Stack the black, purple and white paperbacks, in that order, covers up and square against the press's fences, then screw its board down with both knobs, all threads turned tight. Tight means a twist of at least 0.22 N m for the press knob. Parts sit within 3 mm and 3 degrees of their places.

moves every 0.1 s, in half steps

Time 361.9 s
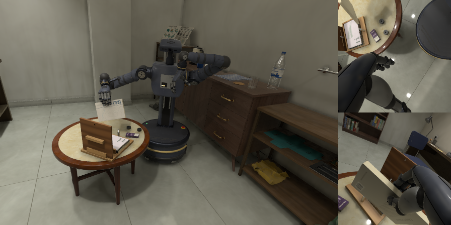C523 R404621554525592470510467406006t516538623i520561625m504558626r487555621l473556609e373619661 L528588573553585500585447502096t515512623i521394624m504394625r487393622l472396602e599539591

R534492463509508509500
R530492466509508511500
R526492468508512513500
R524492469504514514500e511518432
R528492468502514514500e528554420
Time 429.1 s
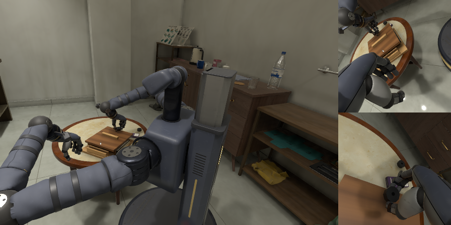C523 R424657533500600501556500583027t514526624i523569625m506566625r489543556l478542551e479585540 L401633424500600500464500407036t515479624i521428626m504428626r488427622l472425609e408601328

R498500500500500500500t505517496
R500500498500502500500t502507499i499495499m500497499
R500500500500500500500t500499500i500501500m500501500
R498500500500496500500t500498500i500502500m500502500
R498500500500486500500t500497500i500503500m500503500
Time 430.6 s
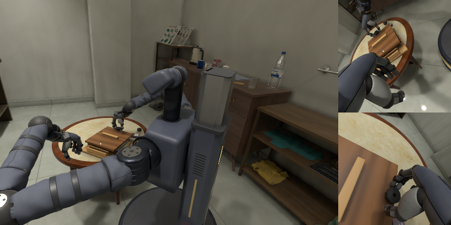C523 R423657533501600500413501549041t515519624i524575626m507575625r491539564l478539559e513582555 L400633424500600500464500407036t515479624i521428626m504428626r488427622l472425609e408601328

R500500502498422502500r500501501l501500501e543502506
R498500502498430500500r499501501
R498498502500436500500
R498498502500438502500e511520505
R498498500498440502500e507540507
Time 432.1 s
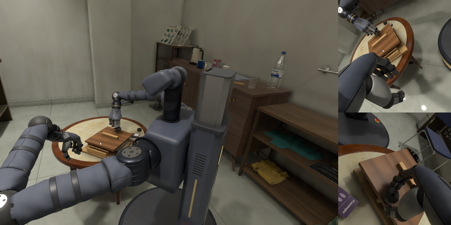C523 R423657533500600500523500403041t515519624i524575626m507575625r490540566l479539560e490597548 L400633424500600500464500407036t515479624i521428626m504428626r488427622l472425609e408601328

R500500500502392500500e417492448
R500502500502390500500t500506500i500493500m500494500
R500498500504390499500t501502500i500497500m500498500
R502498502504406499500t501507499i500496499m499497499r500500499l500500499e464486472
R500500502504446499500t500504500i500495500m500496500r501500500l500500499
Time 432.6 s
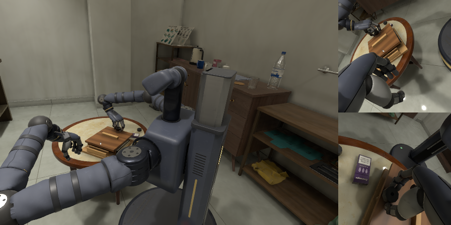C523 R423657532500600499594500465034t515522624i524571625m507572625r490540566l479539560e474595538 L400633424500600500464500407036t515479624i521428626m504428626r488427622l472425609e408601328

R500500502502478500500l500500499
R500500502502492500500t500497500i500501500
Rt500497500m500496500l500500501
R500502502502502500500t500506499i500494499m500498500r499500500l501500500
R500502500500520500500t501515497i499490498m499495498r499500497l500501498
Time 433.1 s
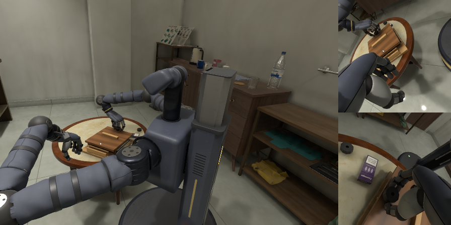C523 R423657533500600500597500474031t515523624i524570625m507567625r491540566l479539559e473595537 L400633424500600500464500407036t515479624i521428626m504428626r488427622l472425609e408601328

R500500500500556500500t502522495i499487498m499492497l501500497
R498500502500586500500t502515497i499491498m499495498r500500497e527506521
R498500502500600500500t502513497m500496499r500500497l501500498
R500500502500602500500t503515496i498491497m500495498l501500498
R500500502500602500500t503517496i498490498m500494498r500500497l500500498e575502547 Le500500498
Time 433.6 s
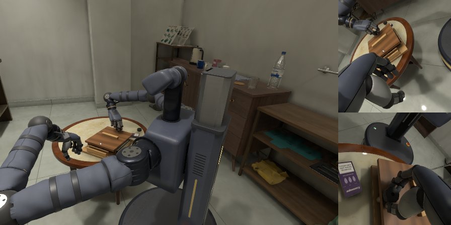C523 R423657533500600500553500415027t514525624i524568625m506566625r490540561l479539556e482597544 L400633424500600500464500407036t515479624i521428626m504428626r488427622l472425609e408601328

R500500502500604500500t504519495i498489497m500493497r500500497l500500498
R500500500500604500500l500500498e594496544
R502500500500604502500m500494498r500501497l500501498
R502498500500602502500t505519495l500501498e599484532
R502500500500600502500
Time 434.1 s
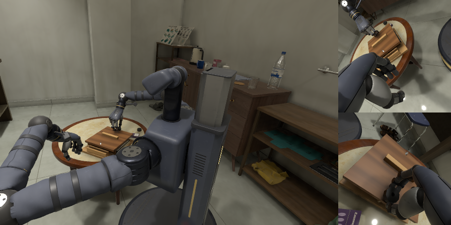C523 R423657533501600501459501409027t513525624i524568625m506566624r490540558l478540552e506595555 L400633424500600500464500407036t515479624i521428626m504428626r488427622l472425609e408601328

R502500500500598502500
R502500500500592502500r500501499l500501499e559462506
R502500498500578502500
R502500498500566500500
R502500498500562500500r499502499
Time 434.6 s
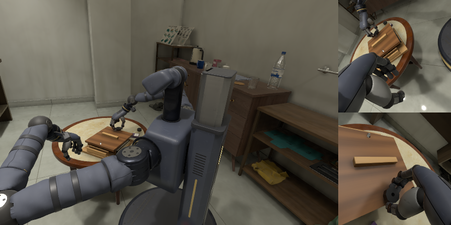C523 R423657534501600500406501465027t514525624i524568625m506566624r490541556l478541551e520587556 L400633424500600500464500407036t515479624i521428626m504428626r488427622l472425609e408601328

R503500496500560500500e508490499
R501500496500560500500e506514503
R501502496502562500500e499530504
R501500496502568500500t507520494i498489497
R501500496502578500500
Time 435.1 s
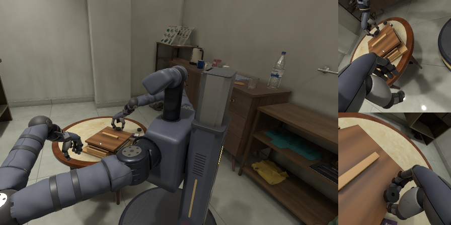C523 R423657534501600499403501524027t513525624i524568625m506566624r490543556l478541551e520589557 L401633424500600500464500407036t515479624i521428626m504428626r488427622l472425609e408601328

R499502496502588500500
R499500494502596500500e424492486
R499500494502600500500
R497500494502602500500
R498500496502602498500e401498464
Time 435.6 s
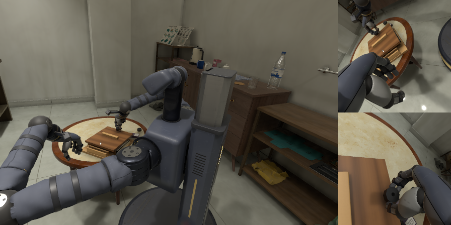C523 R424657533499600499459501591027t514525624i523568625m506566624r490543556l478541551e502589553 L401633424500600500464500407036t515479624i521428626m504428626r488427622l472425609e408601328

R498500496502602498500
R497500494502602498500e416502458
R495502495502602498500e421480452
R496500497502594498500e433468452
R496500499502556498500
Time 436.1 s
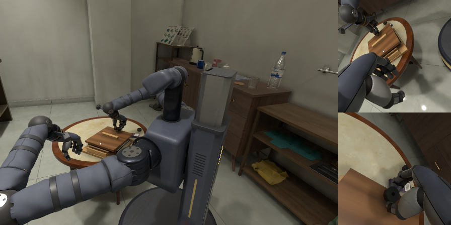C523 R424657533500600500549500587027t515526624i523569625m506566624r490543556l478541551e481586542 L401633424500600500464500407036t515479624i521428626m504428626r488427622l472425609e408601328

R496500499500518498500
hold
hold
R498500500500500500500t504513497i499491498m500496499
R500500500500502502500t501504500i500497500m500499500
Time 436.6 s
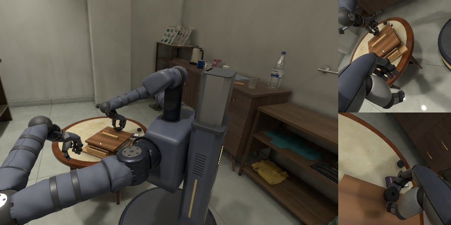C523 R424657533500600500557500582027t515526624i524569625m506566625r490543556l478541551e479586541 L401633424500600500464500407036t515479624i521428626m504428626r488427622l472425609e408601328

R500500500500500500500t500499500i500501500m500501500
R498500500500496500500t500498500i500502500m500502500
R498500500500486500500t500497500i500503500m500503500
R498500500500472500500t500496500i500504500m500505500
R498500502500440500500t500495500i500505500m500507500r500499502l500499501e528484516
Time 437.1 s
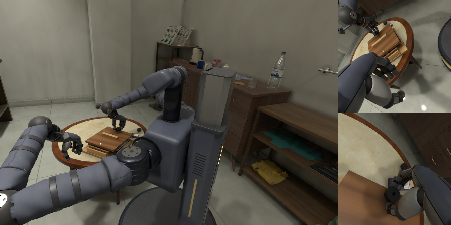C523 R423657533500600500543500590036t514522624i524574626m506571625r490543556l478541551e480585541 L400633424500600500464500407036t515479624i521428626m504428626r488427622l472425609e408601328

R500500502500408500500i500503499m500505500r500498506l501498505
R502500502500394500500r500498505l501499504e569478535
R500500502500392500500r501497505l501499503
R500498502498392500500r501498503l501498503
R500498502498392502500r500499503e597502536
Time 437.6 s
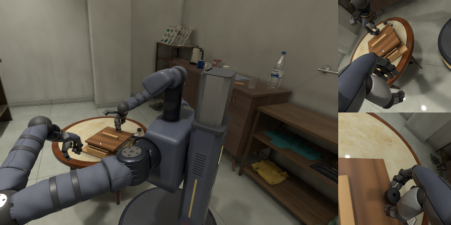C523 R423657533501600500447501585042t514519624i524576625m506575625r491539563l479538557e499582551 L400633424500600500464500407036t515479624i521428626m504428626r488427622l472425609e408601328

R500500502498392502500l500500502
R500500500500394502500l500500501
R500500502500408502500r500501501l500501501e564504512
R498498502498424500500r500501501l500500501e539488503
R498498500498430500500r500501501
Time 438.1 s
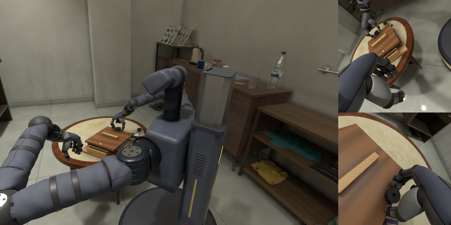C523 R423657533501600501401501515042t514519624i524576625m506575625r490540565l479539559e518582555 L400633424500600500464500407036t515479624i521428626m504428626r488427622l472425609e408601328

R498500502498434500500r500500501l500500501
R499500504498440502500r500500501e511520505
R498500502498442502500
R500500500500440500500
R500498500500434500500
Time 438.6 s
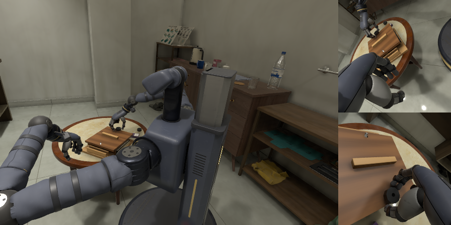C523 R423657533501600501409501458042t514519624i524576625m506575625r490540566l478539559e520587556 L400633424500600500464500407036t515479624i521428626m504428626r488427622l472425609e408601328

R500500498500428500500
R500500498498422502500
R498500498498408500500e434526490
R498500498500396500500
R498500496500392502500e402510472
